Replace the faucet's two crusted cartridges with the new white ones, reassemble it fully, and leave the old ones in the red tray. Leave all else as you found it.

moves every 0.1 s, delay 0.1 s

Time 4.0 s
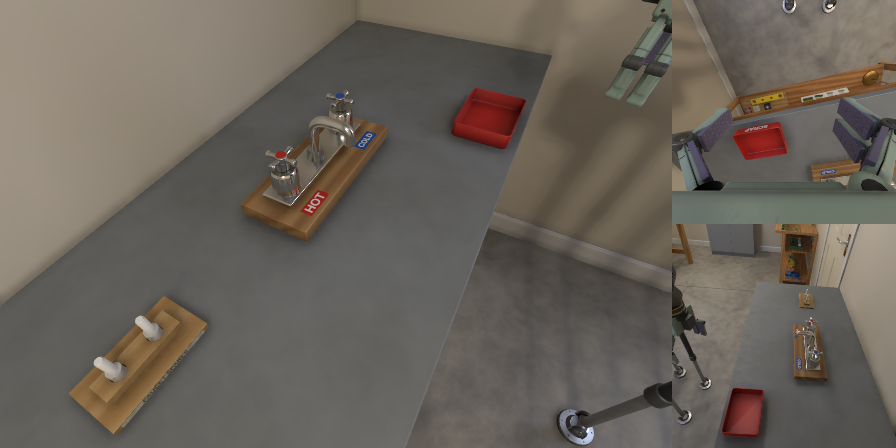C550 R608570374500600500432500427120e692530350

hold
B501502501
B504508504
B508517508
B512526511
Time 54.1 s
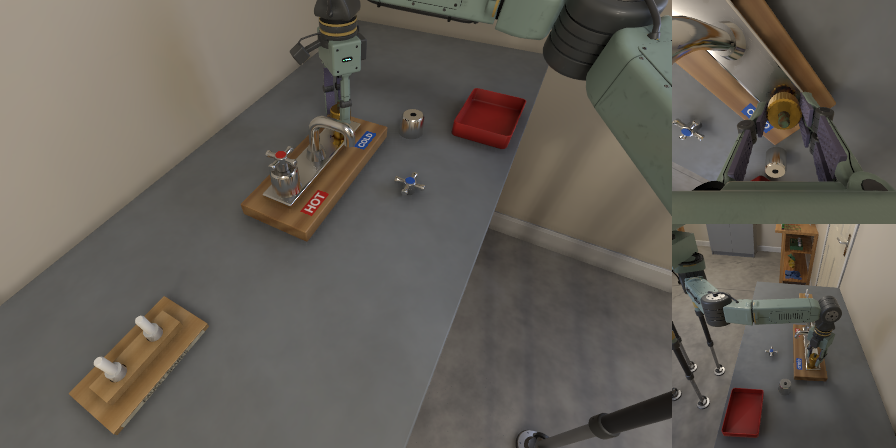C550 R499601408500600500447500585039e577547364

R500499500500441500500
R500499500500440500500
R500498500500440500500
R500498500500441500500
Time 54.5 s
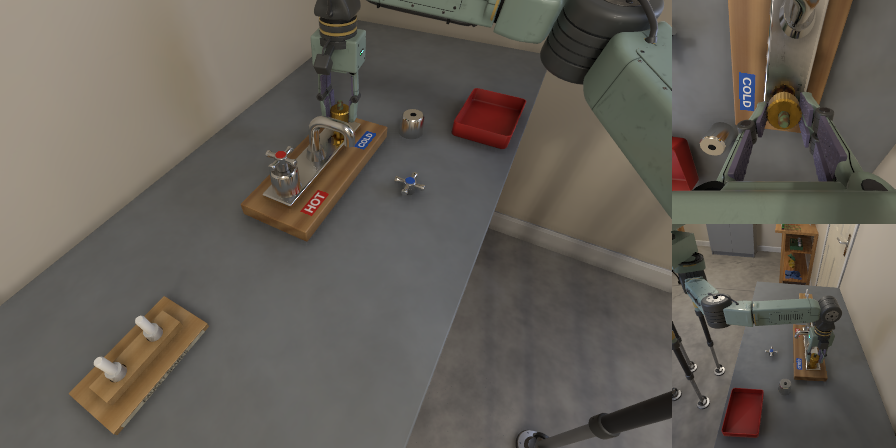C550 R499601408500600500401500515039e577548364

R501498500500441500500
R500500500500445500500
R500499500500464500500
R500499500500486500500
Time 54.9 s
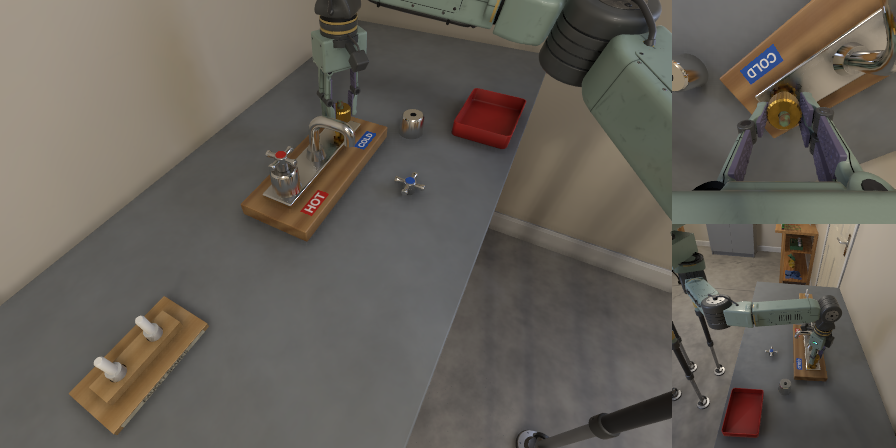C550 R499600408500600500416500446039e577549364

hold
R500499500
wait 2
R500492500
R500483500
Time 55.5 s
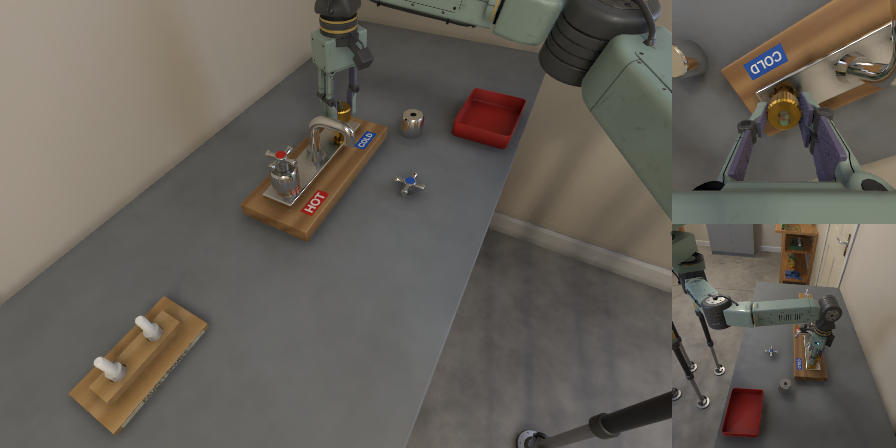C550 R499599408500600500417500445039e577549364

R500472500
R502467499
R512475493
R524490486
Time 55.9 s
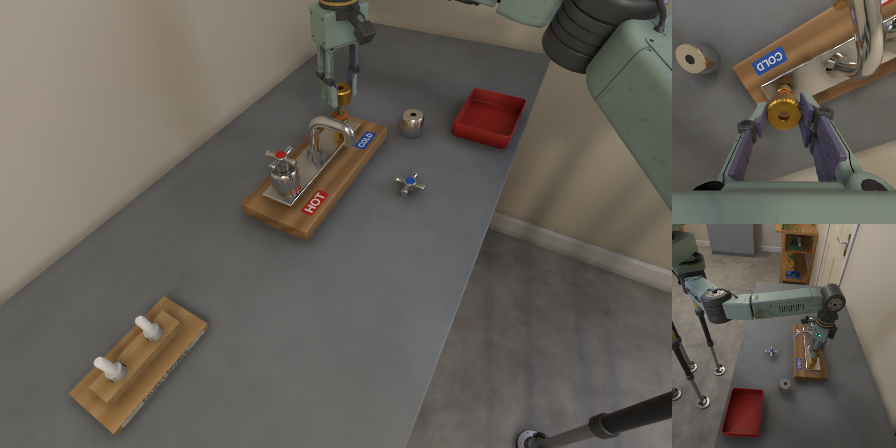C550 R501587407500600500417500445039e578543363

R534506482
R538515480
R537522479
R536526480
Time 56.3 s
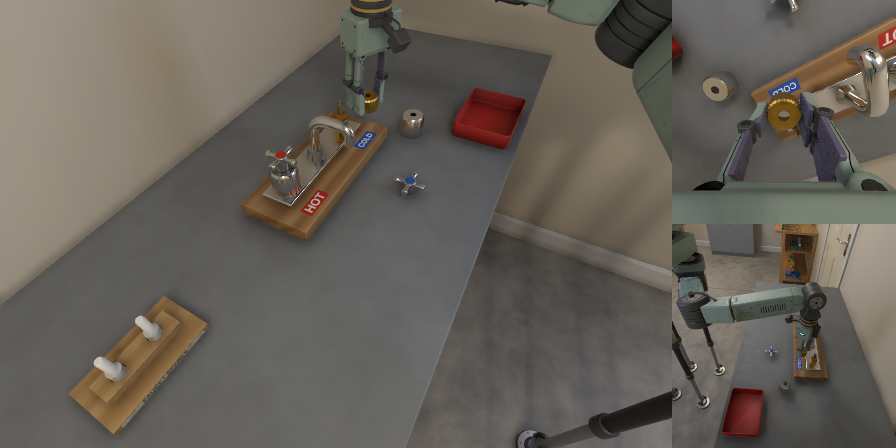C550 R515592399499600501417500445039e598545364

R534531481
R530534484
R521535488
R513533492
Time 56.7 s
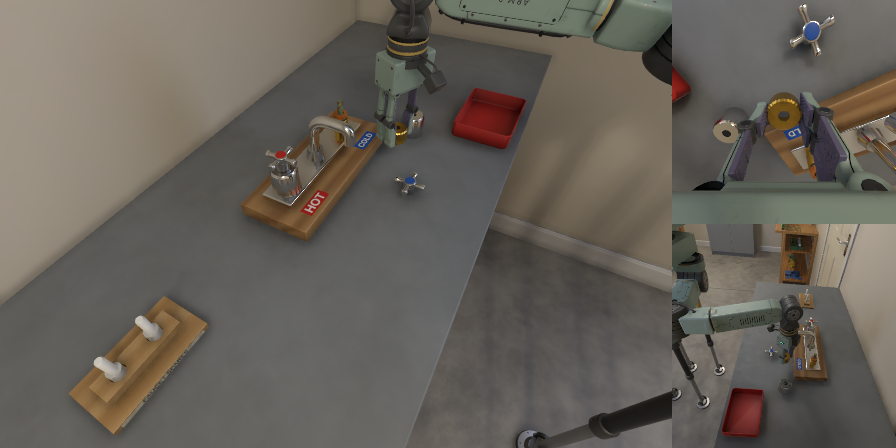C550 R528606392499600500417500445039e613552362

R506527497
R502521499
R501514500
R500507500
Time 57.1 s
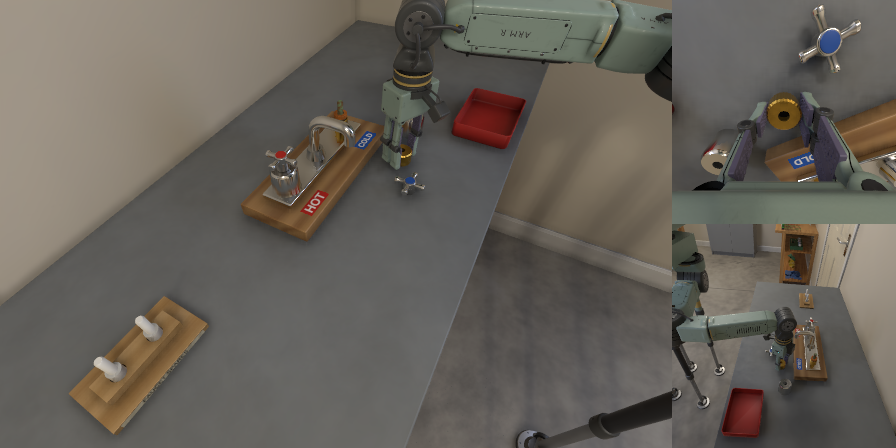C550 R529616391500600500417500445039e615556362

R500502500
hold
hold
R500501500500500500515
hold
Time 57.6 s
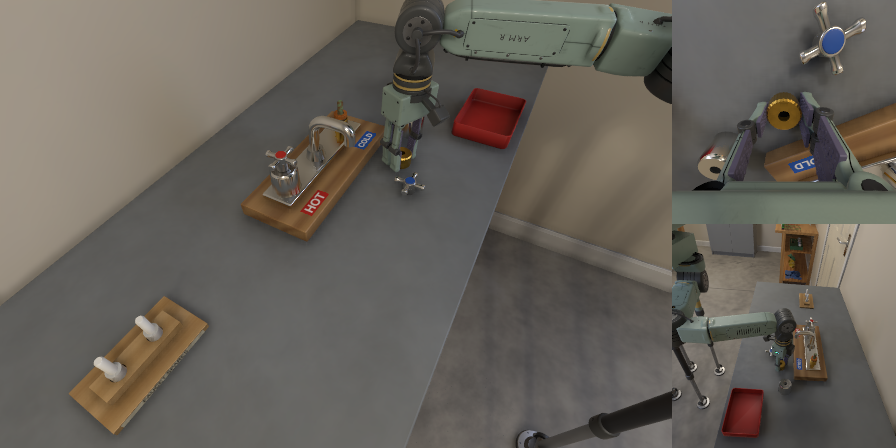C550 R529616391500600500417500445039e615557362

hold
hold
R500500500
hold
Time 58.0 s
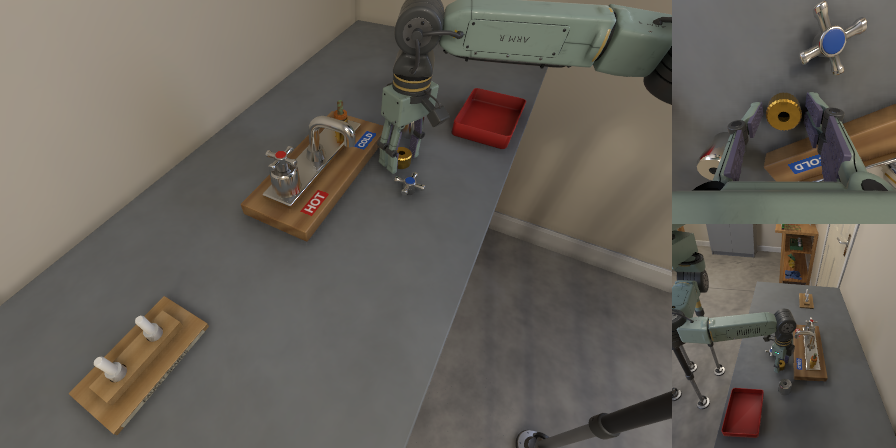C550 R529616391500600500417500445054e615557362

R500498500
R500494500
R500488500
R500482500
R497476501
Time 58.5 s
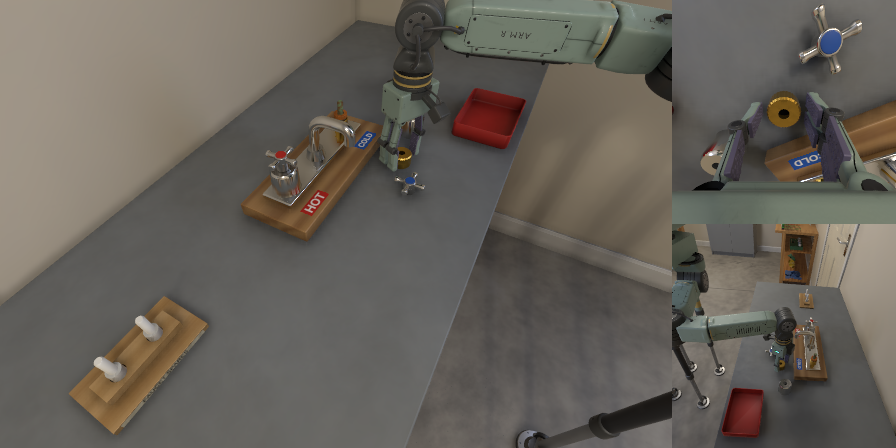C550 R529613391499600500417500445054e615554361

R493468504
R484464509
R474463514
R466468518
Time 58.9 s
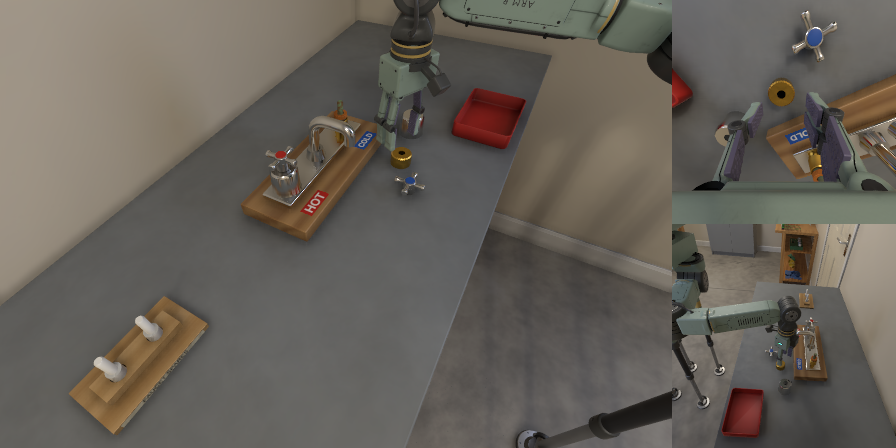C550 R525599394499600500417500445054e607547363

R461473522
R459479523
R461486522
R466491519
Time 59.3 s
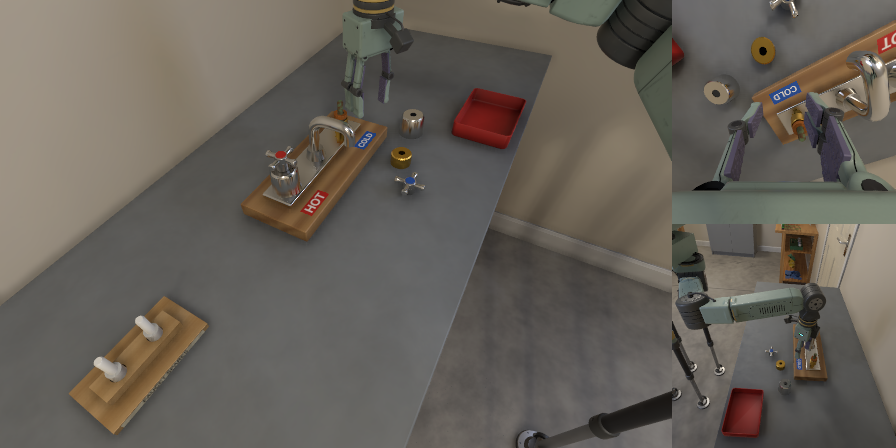C550 R508588403500600499417499445054e585543364

R474498515
R485502509
R494503504
hold
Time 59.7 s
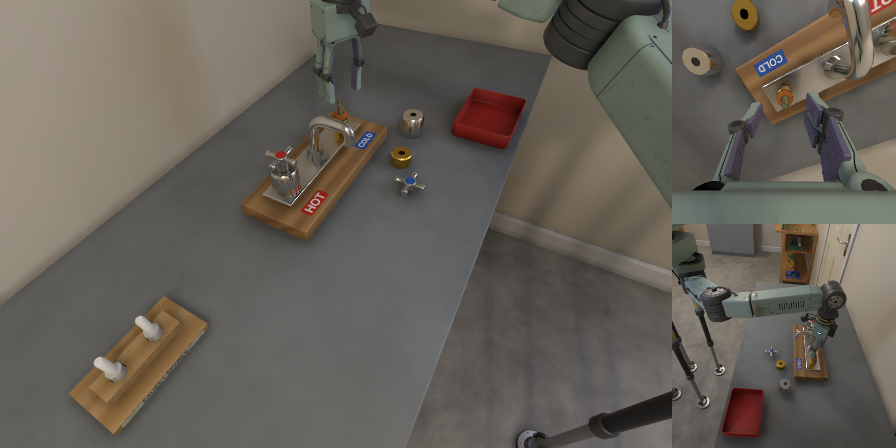C550 R499587408500600499417500445054e575543363

hold
hold
R500508501500500500486
R500517501
